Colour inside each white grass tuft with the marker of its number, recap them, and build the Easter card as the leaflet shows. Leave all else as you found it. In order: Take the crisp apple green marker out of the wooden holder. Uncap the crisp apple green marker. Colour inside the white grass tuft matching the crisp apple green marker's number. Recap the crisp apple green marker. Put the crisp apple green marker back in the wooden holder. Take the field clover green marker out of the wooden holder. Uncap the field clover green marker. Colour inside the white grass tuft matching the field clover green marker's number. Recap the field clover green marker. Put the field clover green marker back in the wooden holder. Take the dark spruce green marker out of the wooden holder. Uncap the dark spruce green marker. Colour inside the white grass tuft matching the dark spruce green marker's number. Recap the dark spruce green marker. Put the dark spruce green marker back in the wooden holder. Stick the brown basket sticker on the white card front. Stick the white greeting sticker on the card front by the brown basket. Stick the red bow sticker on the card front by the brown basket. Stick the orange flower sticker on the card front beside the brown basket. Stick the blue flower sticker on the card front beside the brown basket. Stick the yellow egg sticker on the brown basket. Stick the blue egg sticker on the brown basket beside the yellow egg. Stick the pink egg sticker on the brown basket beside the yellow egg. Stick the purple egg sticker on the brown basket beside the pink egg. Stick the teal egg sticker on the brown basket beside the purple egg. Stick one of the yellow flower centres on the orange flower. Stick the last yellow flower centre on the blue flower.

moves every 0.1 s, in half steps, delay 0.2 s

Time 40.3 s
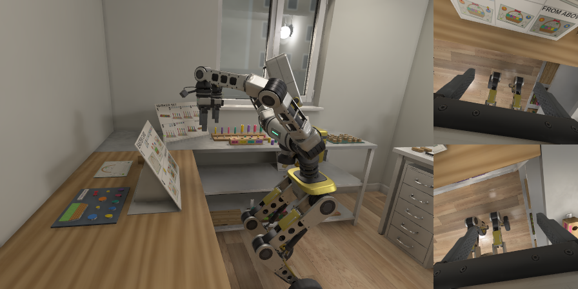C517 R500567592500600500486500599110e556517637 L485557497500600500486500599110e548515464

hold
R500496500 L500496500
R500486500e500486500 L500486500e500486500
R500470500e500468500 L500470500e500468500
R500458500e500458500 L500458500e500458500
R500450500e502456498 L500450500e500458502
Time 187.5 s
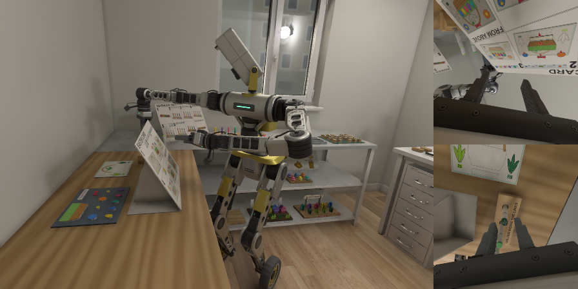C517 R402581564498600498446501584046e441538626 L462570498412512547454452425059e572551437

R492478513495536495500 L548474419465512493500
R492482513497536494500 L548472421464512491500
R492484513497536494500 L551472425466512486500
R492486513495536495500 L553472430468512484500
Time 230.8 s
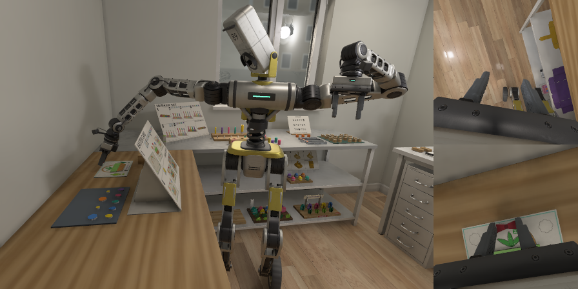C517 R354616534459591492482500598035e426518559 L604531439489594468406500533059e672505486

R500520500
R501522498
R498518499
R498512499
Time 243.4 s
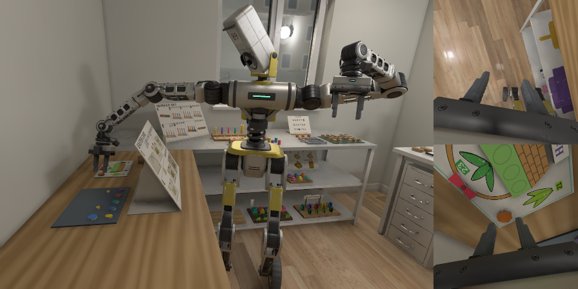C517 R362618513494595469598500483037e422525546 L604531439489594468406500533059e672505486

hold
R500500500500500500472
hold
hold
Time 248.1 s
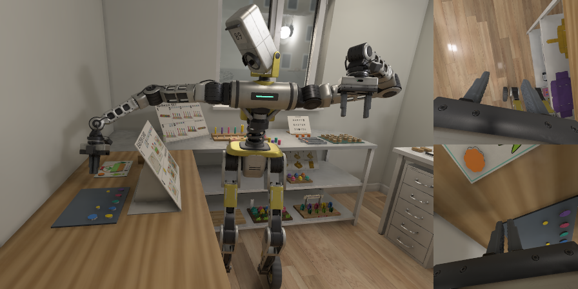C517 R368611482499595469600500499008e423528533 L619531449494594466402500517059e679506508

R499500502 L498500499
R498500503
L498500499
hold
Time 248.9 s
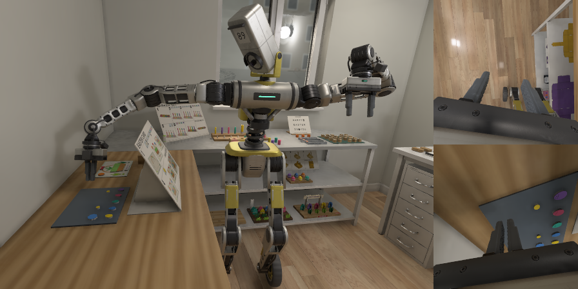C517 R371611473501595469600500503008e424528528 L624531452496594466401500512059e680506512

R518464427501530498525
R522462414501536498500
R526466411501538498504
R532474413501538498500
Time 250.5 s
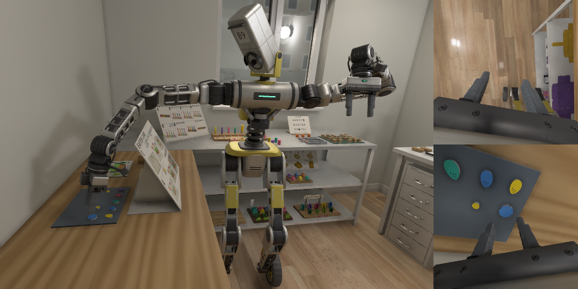C517 R394616426477596483558500419041e428527493 L624531452496594466401500512059e680505512

hold
hold
R501504498
R501510498
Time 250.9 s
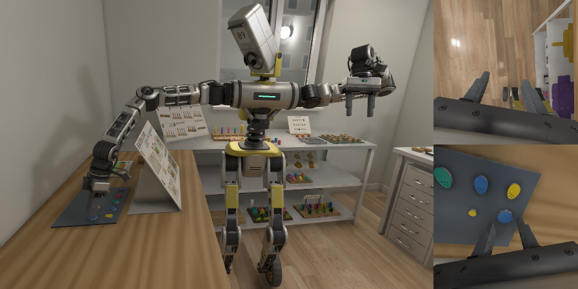C517 R394618426476596483557500418041e429527493 L624531452496594466401500512059e680505512

R501516498
R500518500
R500512500
R500508500
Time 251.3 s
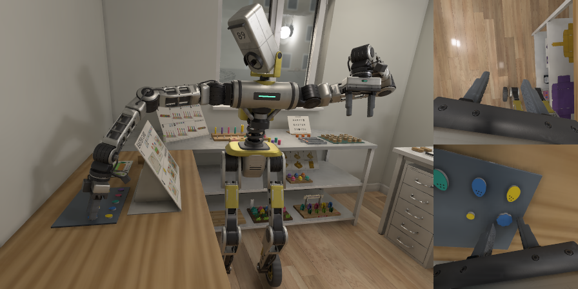C517 R394621426476596483557500418041e429528491 L624531452496594466401500512059e680505512

hold
hold
R500500500500500500485
hold
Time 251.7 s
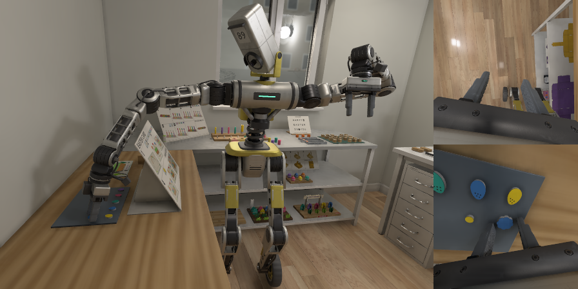C517 R394622426476596483557500418041e430529491 L624531452496594466401500512059e680505512

hold
R500500500500500500496
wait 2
R500490500
R499478502
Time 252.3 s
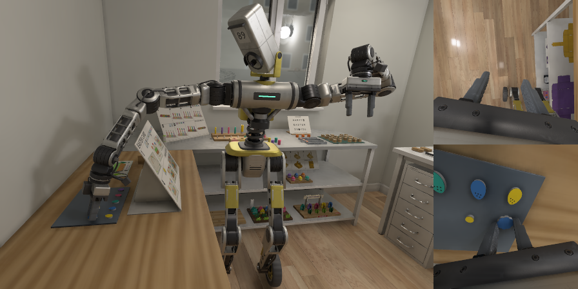C517 R394622426476596483556500417028e430529491 L624531452496594466401500512059e680505512

R495460514
R490448529
R483446554
R478454575
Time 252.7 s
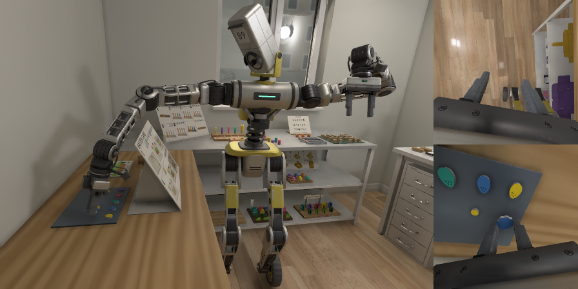C517 R393614429475595483556500417028e427526497 L624531452496594466401500512059e680505512

R474466589
R471474596
R472482599e499510601
R470486601e504514594
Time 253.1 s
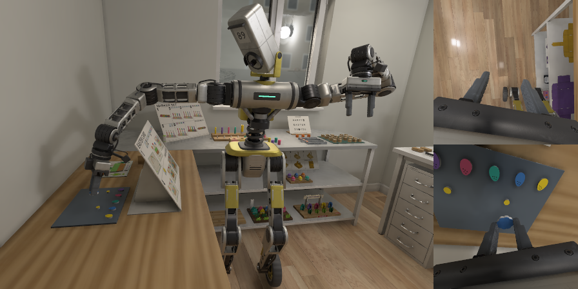C517 R388606447475595483557500418028e423524519 L624531452496594466401500512059e680505512

R470492601e512512593
R469494602501500498500e516506583
R469494600e518504573
R469496600e522504571
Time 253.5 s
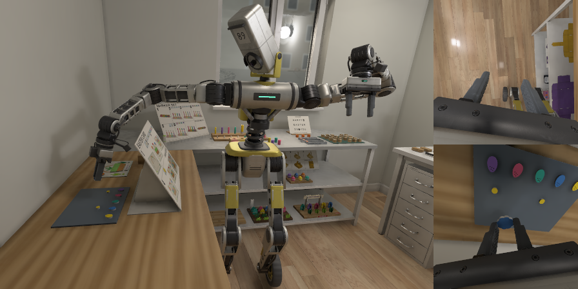C517 R381603469476596483557500418028e425526539 L624531452496594466401500512059e680506512

R470498601e522502563
R469500602501500498500e524502557
R469500600e526504551
R470504601e525506546
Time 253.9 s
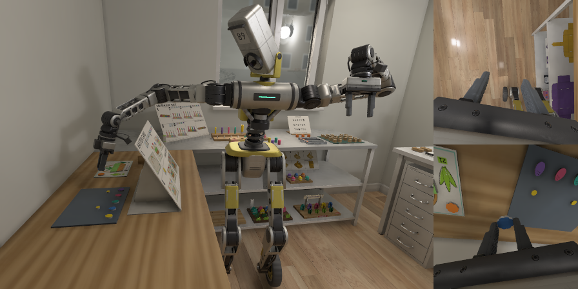C517 R375603491477596483557500418028e431527553 L624531452496594466401500512059e680506512

R469506602e525508541
R468508601e522512535
R469510600e521514529
R469510600e516518523
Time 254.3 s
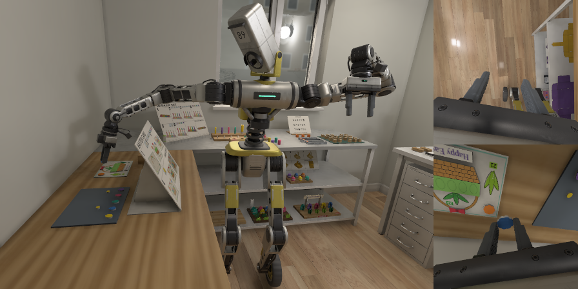C517 R368604513477596483557499418028e436529563 L624531452496594466401500512059e680505512

R469512600500500500500
R469516600
R468522597
R470530591
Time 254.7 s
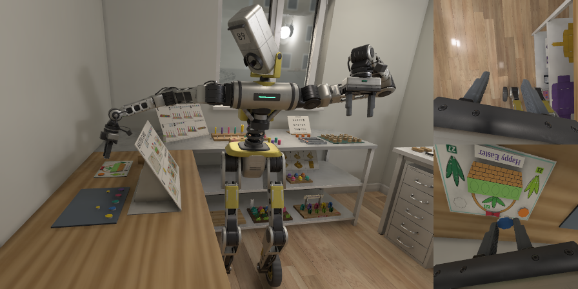C517 R362607535477596483557499418028e439533566 L624531452496594466401500512059e680506512

R474538574501498503500
R477540555
R485532533
R493522514502500501500
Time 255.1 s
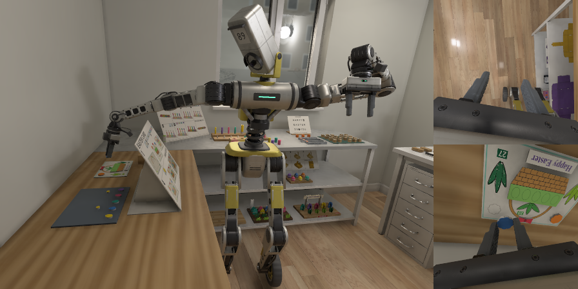C517 R356614551477596482557499418028e438540562 L624531452496594466401500512059e680506512

R498512506
hold
hold
hold
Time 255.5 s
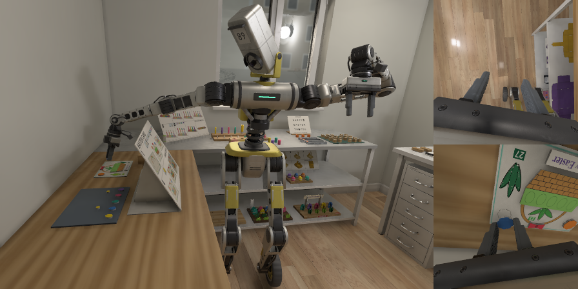C517 R355617553476596483557500418028e437542559 L624531452496594466401500512059e680506512

R500506500
R500514500
R498520499
R498522499
R500518500
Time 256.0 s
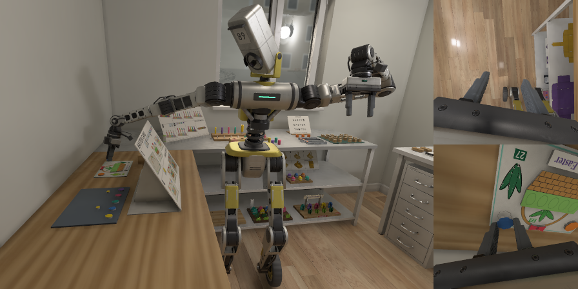C517 R355620553476596483557500418028e436544557 L624531452496594466401500512059e680506512

R502512501
hold
R500502500500500500510
R500502500500500500509
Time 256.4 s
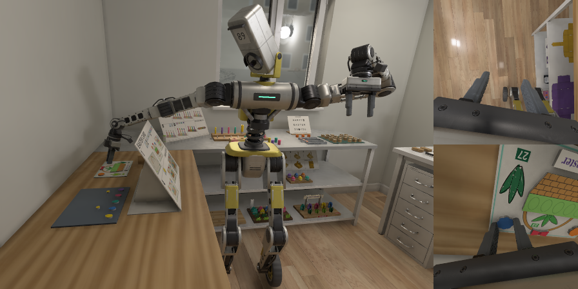C517 R355622553476596483557500418028e436546556 L624531452496594466401500512059e680506512

hold
hold
R500496500
R495484497
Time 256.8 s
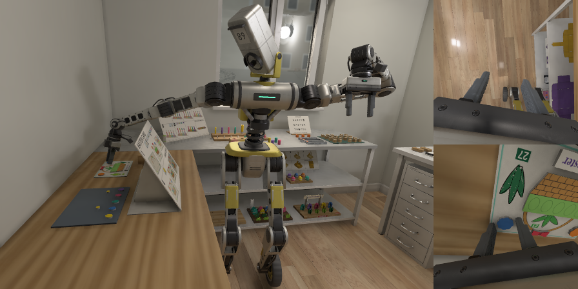C517 R355623553476596483557500418037e436546555 L624531452496594466401500512059e680506512

R492472494
R492476494
hold
hold
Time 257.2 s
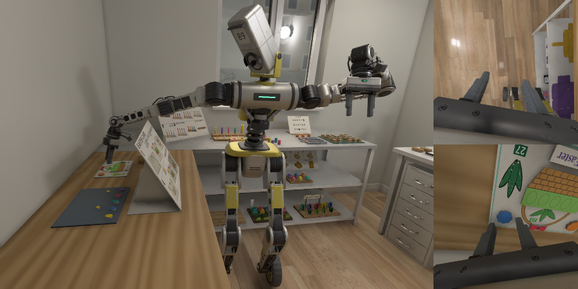C517 R354618552476596483557500418037e435543556 L624531452496594466401500512059e680506512

hold
R502500501500500500472
hold
hold
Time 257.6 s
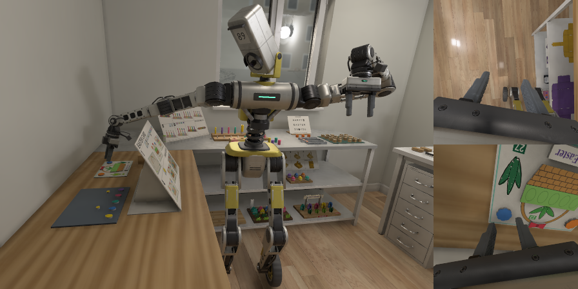C517 R354618552476596483557500418020e435543556 L624531452496594466401500512059e680506512

hold
R498504499
R500514500
R500520500
R500518500
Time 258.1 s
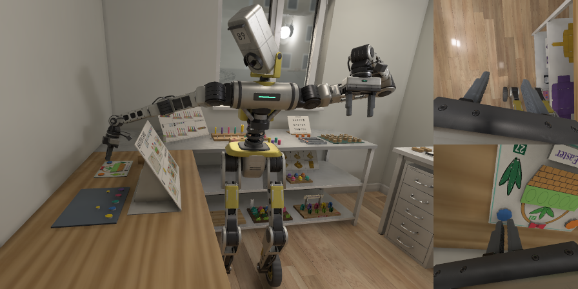C517 R354619552476596483557500418008e435544555 L624531452496594466401500512059e680506512

R500512500
R500508500
hold
R500510500
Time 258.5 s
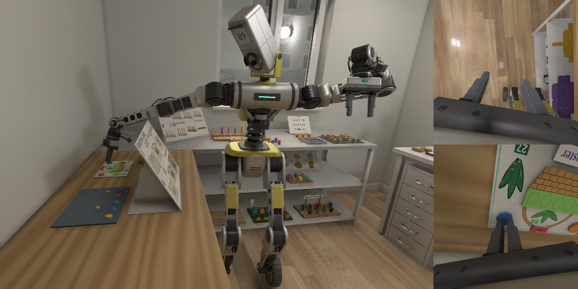C517 R354621552476596483557500418008e434546553 L624531452496594466401500512059e680506512

hold
hold
hold
R500500500
R500492500
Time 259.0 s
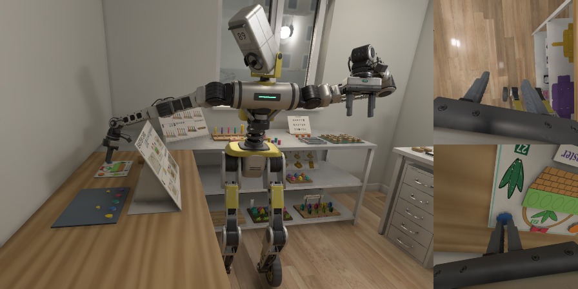C517 R354621552476596483557500418008e434546553 L624532452496594466401500512059e680506512

R501484498
R504476493500498500522
R511464481502490501500
R519454462502484501528
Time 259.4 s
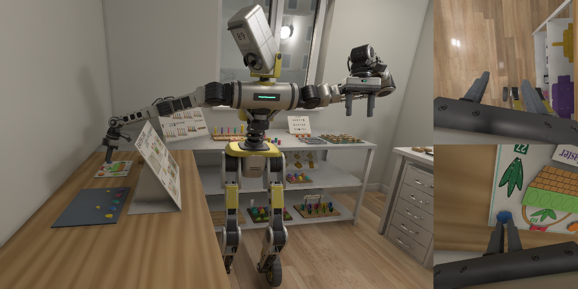C517 R354619552476596483557500418008e435543557 L624531452496594466401500512059e680506512

R530450441502478501500e517466543
R538454422502472501500e518472534
R539462410502472501500
R540470406501474498500
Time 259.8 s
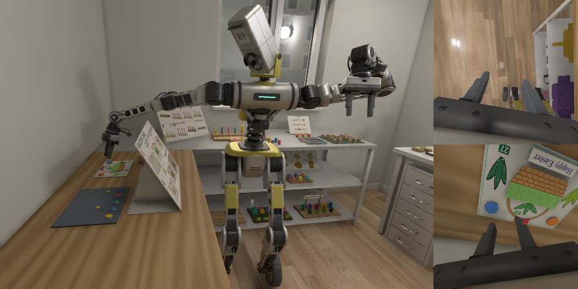C517 R359609542478596482568502427036e440536566 L624531452496594466401500512059e680505512

R541476404501476498500
R542478403501478498500
R540482402501478498500e485486483
R540486402501478498500e481494475
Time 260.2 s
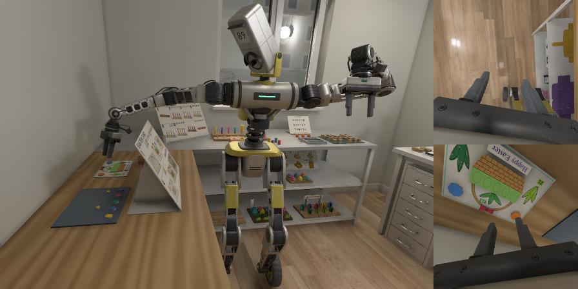C517 R367603522482596479581503441036e438530566 L624531452496594466401500512059e680505512

R541488400501480498500e480492472
R540490402501480498500e478492465
R540494402501480498500e476494460
R538496400501480498500e473494450
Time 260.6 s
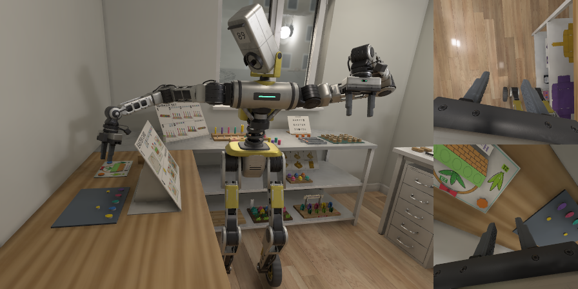C517 R376600500486596478589503454036e434528559 L624531452496594466401500512059e680506512

R540502402501480498500e474498446
R541502400501482498500e476498443
R540506402501482498500e476496435
R542508403501480498500e477498427
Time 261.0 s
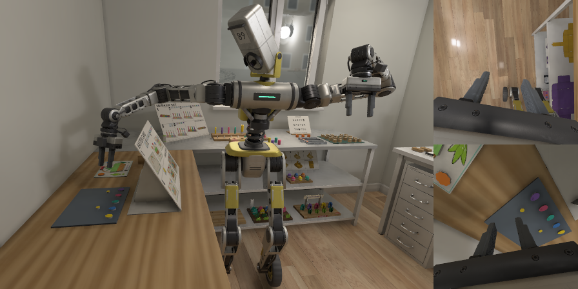C517 R385600479490597477595502468036e428527548 L624531452496594466401500512059e680506512

R541512404501478498500e481498424
R539514403500478500500
R541522404503478499500
R542526405503478499500
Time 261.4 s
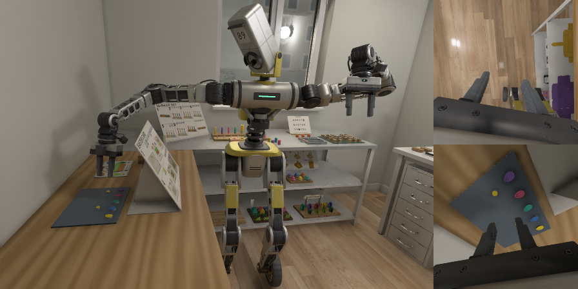C517 R394602458495597477599501483036e424526531 L624531452496594466401500512059e680506512

R542536410501476498500
R539542418501474498500
R534546431501476498500
R528546449500480500500
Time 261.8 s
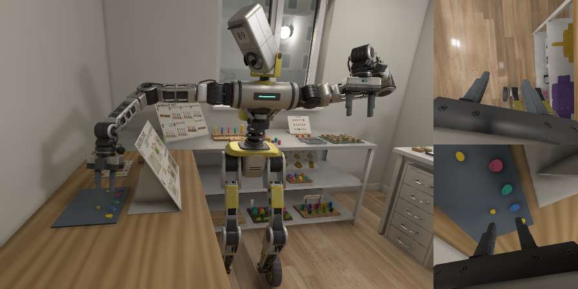C517 R403609438500598478600500500036e424524509 L624531452496594466401500512059e680506512

R517536471500488500500
R509524487
R501510496500498500500
R498502499
